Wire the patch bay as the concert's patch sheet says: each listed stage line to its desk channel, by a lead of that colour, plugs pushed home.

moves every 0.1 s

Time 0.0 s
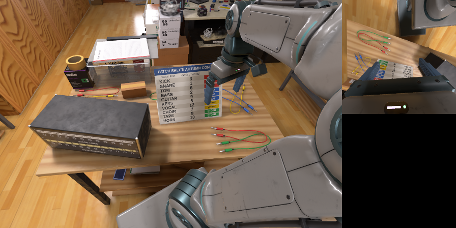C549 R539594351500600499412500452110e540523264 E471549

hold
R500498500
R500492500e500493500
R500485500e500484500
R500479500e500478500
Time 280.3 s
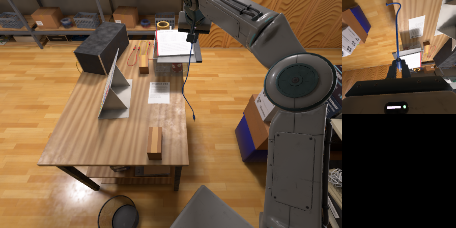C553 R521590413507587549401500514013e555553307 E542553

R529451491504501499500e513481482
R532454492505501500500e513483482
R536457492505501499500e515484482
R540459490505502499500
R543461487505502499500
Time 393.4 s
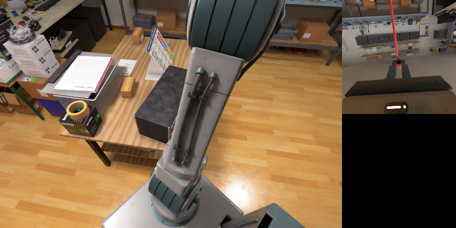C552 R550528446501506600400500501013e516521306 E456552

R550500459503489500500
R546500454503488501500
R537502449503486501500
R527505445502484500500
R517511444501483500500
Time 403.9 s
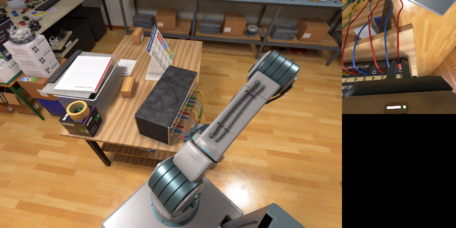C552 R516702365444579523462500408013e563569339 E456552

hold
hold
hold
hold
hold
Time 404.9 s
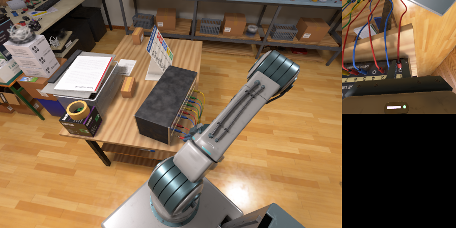C552 R516702365444579523462500408013e563569339 E456552

hold
hold
hold
hold
hold
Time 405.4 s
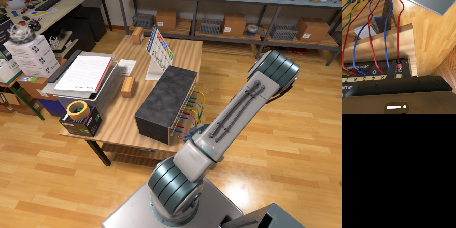C552 R516702365444579523462500408013e563569339 E456552

hold
hold
hold
hold
hold
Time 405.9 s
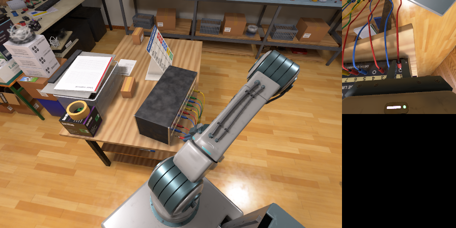C552 R516702365444579523462500408013e563569339 E456552

hold
hold
hold
hold
hold
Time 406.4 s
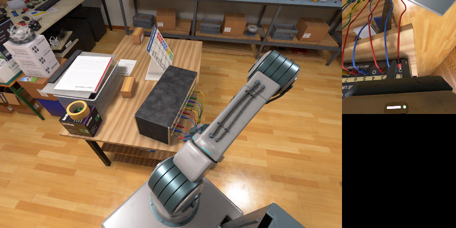C552 R516702365444579523462500408013e563569339 E456552

hold
hold
hold
hold
hold
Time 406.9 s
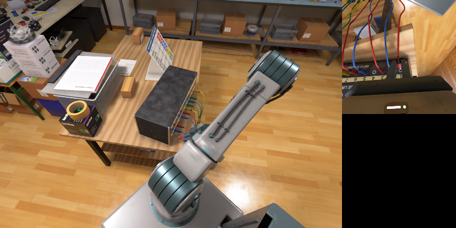C552 R516702365444579523462500408013e563569339 E456552

hold
hold
hold
hold
hold
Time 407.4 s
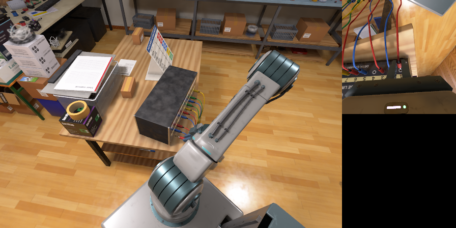C552 R516702365444579523462500408013e563569339 E456552

hold
R499500500
R497500501
R495501501
R494501501
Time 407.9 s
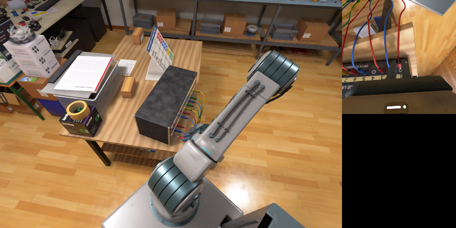C552 R515702366444579523462500408013e563570340 E456552

R494501502
R495500502
R494500502
R494500502
R494501502
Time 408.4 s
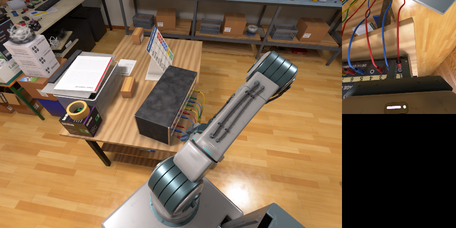C552 R512703367444579523462500408013e563571340 E456552

R494501502
R494500502500500499500
R495499502
R493499502
R491499503
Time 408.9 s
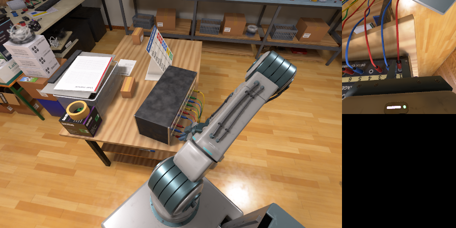C552 R510703368445580523461500408013e562571341 E456552

R490500504
R488500505
R486500505
R484500506
R482500507e503508502
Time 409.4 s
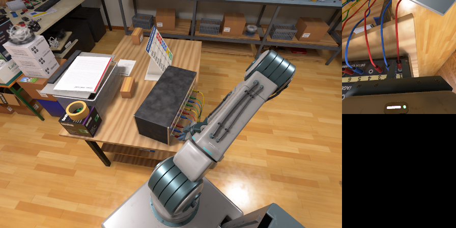C552 R508703368447582523461500408013e561570342 E456552

R481500507
R481500507
R480499508
R499500501500500500500 B500500500
hold
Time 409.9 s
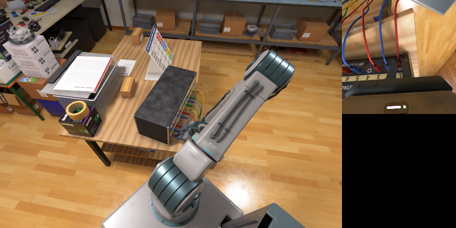C552 R507702369447582522461500408013e561570342 E456552

R502502499
hold
R501501499
R502501499
hold
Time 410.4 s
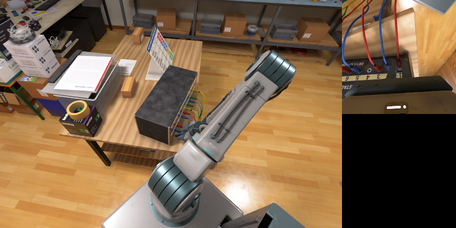C552 R507702368447582523461500408013e562571341 E456552

hold
hold
hold
R502501499
hold
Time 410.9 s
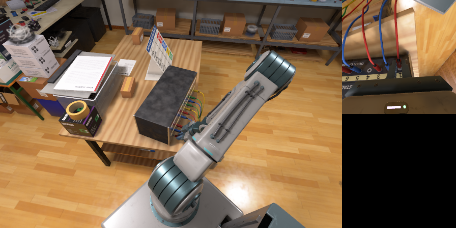C552 R507703369447581523461500408013e562571341 E456552

R501501499
R501501499500500500500
R500501500
R499501501
R496501502500499500500
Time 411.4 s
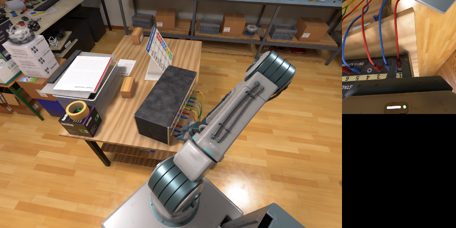C552 R507703369446581523461500408013e562571341 E456552

R494501502500499501500
R491501503
R489501504
R487501505
R485501506501499502500
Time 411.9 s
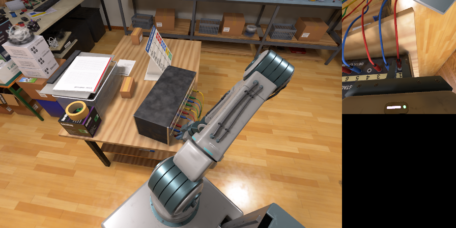C552 R506702369447582522461500408013e561571342 E456552

R484501506501499503500
hold
R498500501500500500500 B500500500
R498501501501499501500
hold
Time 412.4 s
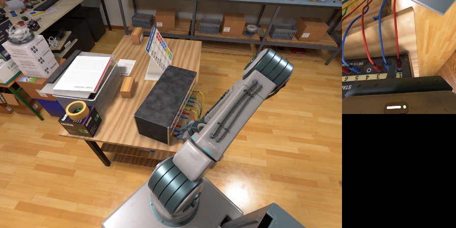C552 R506702369448582522461500408013e561570342 E456552

R498501501
R498501501500500501500
hold
hold
hold
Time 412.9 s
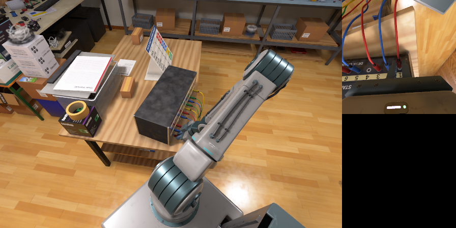C552 R506702369447582522462500408013e561571342 E456552

hold
hold
hold
R498500500501500502500
R497500501
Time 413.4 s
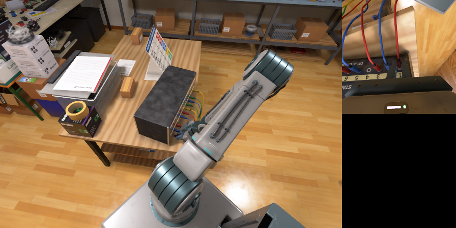C552 R506702369446581522462500408013e561571342 E456552

R497499501501500502500
hold
R496499502501499503500
R493499503
R491499504
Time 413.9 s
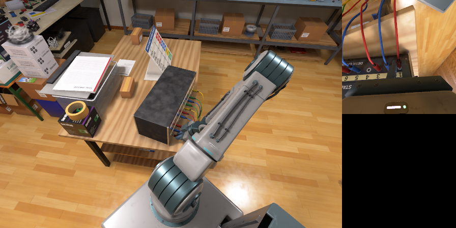C552 R505702369445580522462500407013e561571342 E456552

R489499504
R486499505502500503500
R484499506
R486499506
R486500505
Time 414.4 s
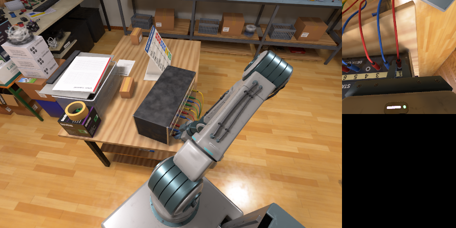C552 R503702370445580523462500408013e561572343 E456552

R491500503501499503500
R500500500500500501500 B500500500
hold
R500500500
R500500500
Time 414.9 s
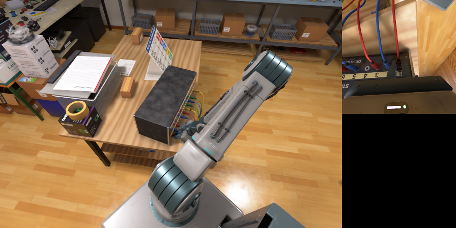C552 R503702370445580523462500408013e561572343 E456552

hold
hold
hold
hold
hold
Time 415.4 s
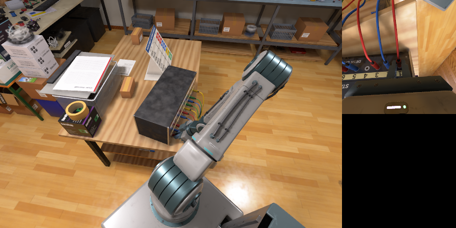C552 R503702370444580523462500408013e561572343 E456552

R500500499501500502500
R500500500
R499499500
hold
R499499500501500501500
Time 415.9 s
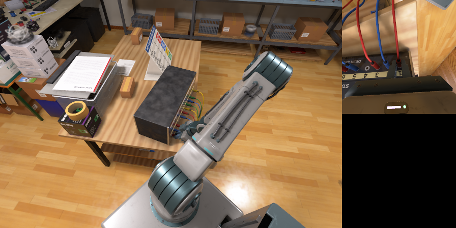C552 R503702370444579523462500408013e562572343 E456552

R497499501
R496499501
R495499501
R494499502
R493499502501499502500
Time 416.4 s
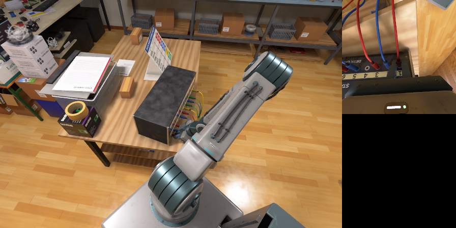C552 R502702370444579524462500408013e561572343 E456552

R493499503
hold
hold
hold
hold
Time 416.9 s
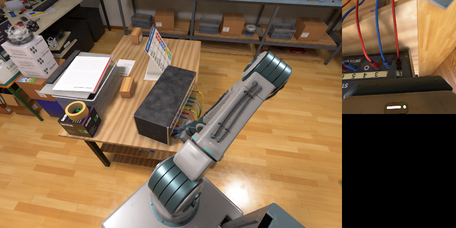C552 R502702370444579523462500407013e561572343 E456552

hold
hold
hold
hold
hold
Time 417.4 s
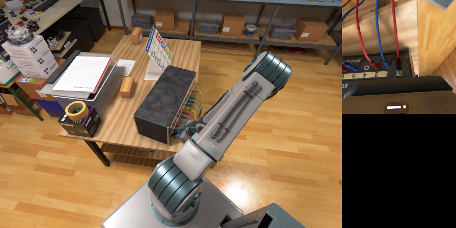C552 R502702370444579523462500407013e561572343 E456552

hold
hold
hold
hold
hold
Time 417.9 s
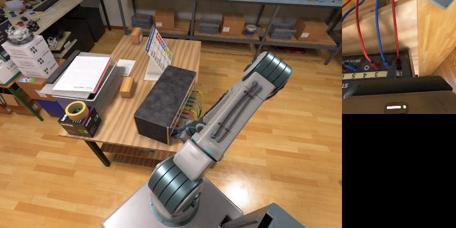C552 R502702370444579523462500407013e561572343 E456552

hold
hold
hold
hold
hold
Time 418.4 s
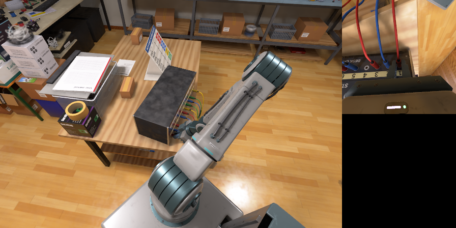C552 R502702370444579523462500407013e561572343 E456552

hold
hold
hold
hold
hold
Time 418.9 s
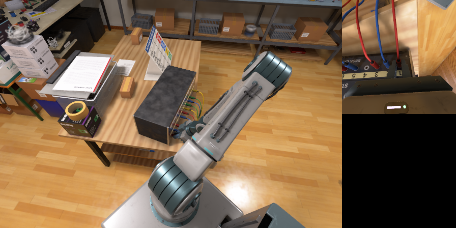C552 R502702370444579523462500407013e561572343 E456552

hold
hold
hold
hold
hold
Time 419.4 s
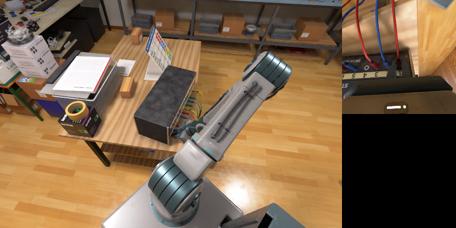C552 R502702370444579523462500407013e561572343 E456552

hold
hold
hold
hold
hold
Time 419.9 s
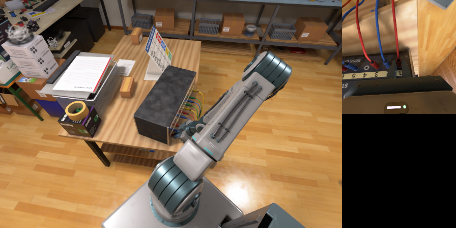C552 R502702370444579523462500407013e561572343 E456552

hold
hold
hold
hold
hold
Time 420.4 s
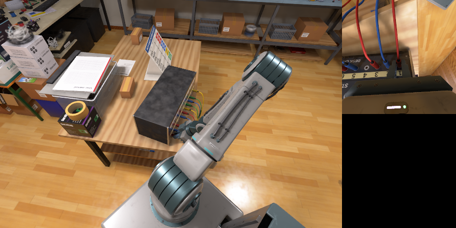C552 R502702370444579523462500407013e561572343 E456552

hold
hold
hold
hold
hold
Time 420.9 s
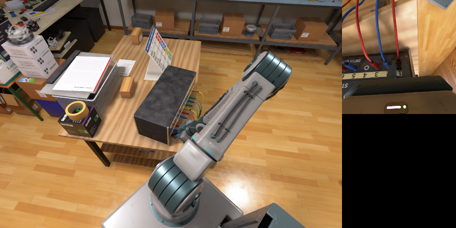C552 R502702370444579523462500407013e561572343 E456552

hold
hold
hold
hold
hold
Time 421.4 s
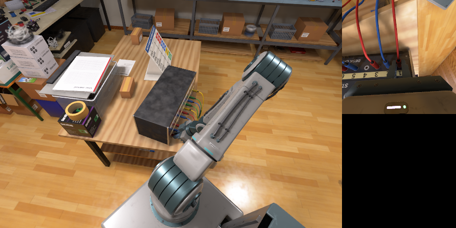C552 R502702370443579523462500407013e561572343 E456552

hold
hold
hold
R497500501501500502510
R499500500
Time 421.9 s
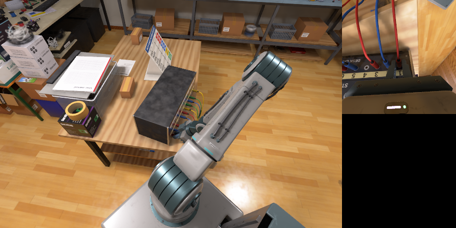C552 R502702371443579523462500407015e561573343 E456552

R502501499500500501500
R503499499500500500500
R506495497
R510488496500501500500
R517474495500505501500
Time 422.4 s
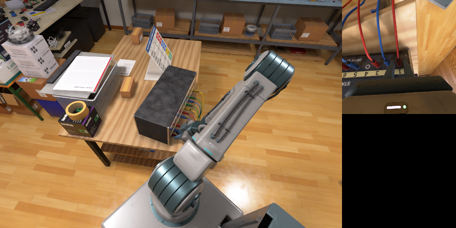C552 R504700369443578524462500408023e561570341 E456552

R521460498501509503500e495461472
R520449509502517505500e492455465
R517443524503523506500e487455465
R515442537504526506500e481458469
R514444544505526506500e477464475
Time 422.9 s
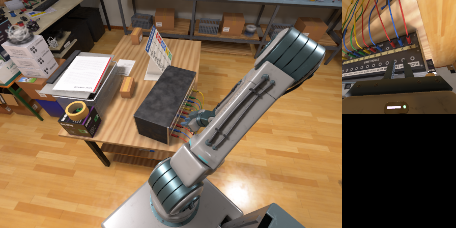C552 R514674378448573545434500425023e555548325 E456552

R512445547505526506500e473468480
R510446548505526505500
R504448549505524504500
R496450549504521502500
R482454547502517501500
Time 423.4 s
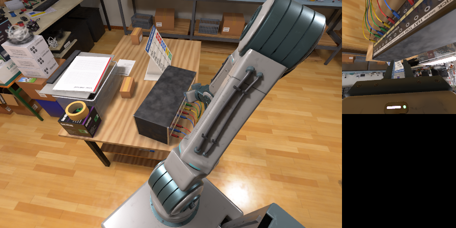C552 R518646403469565569408499460023e538532318 E456552

R469459542499513500503
R455466532494507498500
R447471521490502497500
R446478508488498495500
R448483498487494494500e509504503
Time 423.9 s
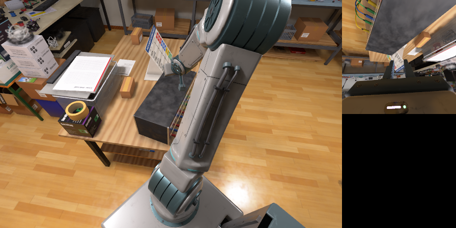C552 R495629418479574564404499471026e524527317 E456552

R447487488485489494500e513508508
R442488478482484493500e510509513
R442487468485481492500e505507511
R446486461491478494500e503503503
R452486469498477499500e506504504
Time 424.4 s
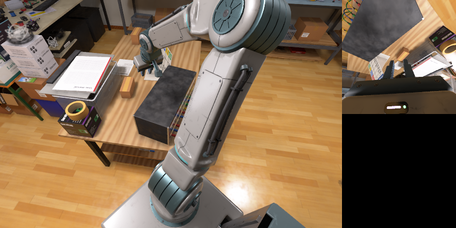C552 R466622405476590537417500445026e527529320 E456552

R454485490504477504500e511510514
R461488507507481507500e512515520
R472493511506488507500e510514518
R485496506504494504500
R495497503502497502500
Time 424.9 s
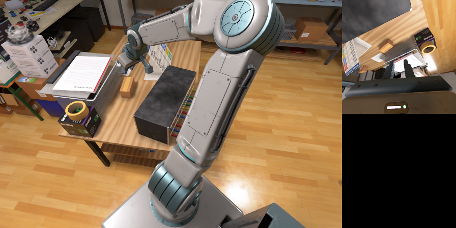C552 R449617404459585534435499424026e531534327 E456552

R499499501
hold
hold
B499500501
B498500505
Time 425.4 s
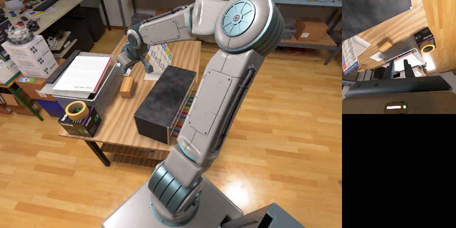C552 R448616405458584535436500423026e532535328 E456552

B496500510
B494500517
B492500523
R500500499 B490500529
B488500534
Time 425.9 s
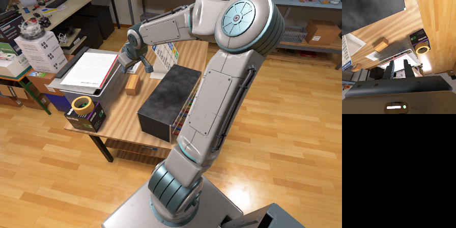C552 R448616405458584535436500423026e532535328 E456552

B486499539
R499500500 B484499544
B482499548
B481499552
B479499557
